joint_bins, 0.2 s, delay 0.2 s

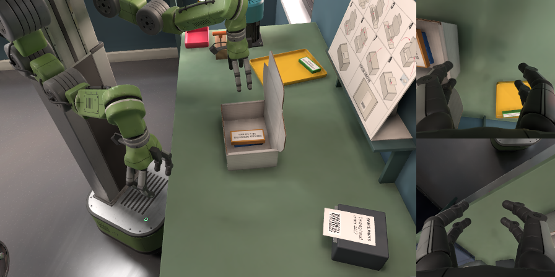R joints 13 -27 87 55 58 -144 -46, 467 -280 942, 7 0 -100, -1 100 0, 60, tips 18 -38 147, 18 38 146, -18 38 147, -18 -38 147. L joints 4 -31 94 48 51 -137 -4, 473 228 940, 6 3 -100, -61 79 -2, 118, tips 19 67 147, 18 -67 147, -18 -67 147, -18 67 147. Torso joints 716. Base. Camera 897 -643 1633, -39 58 -72, 87 49 -8

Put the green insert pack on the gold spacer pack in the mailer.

128 127 128 128 128 128 128 121 128 128 128 128 128 128 128 128 128 128 128 128 147 155 105 125 113 144 104 239 128 128 128 128 128 128 128 128 128 128 128 128 128 128 128 128
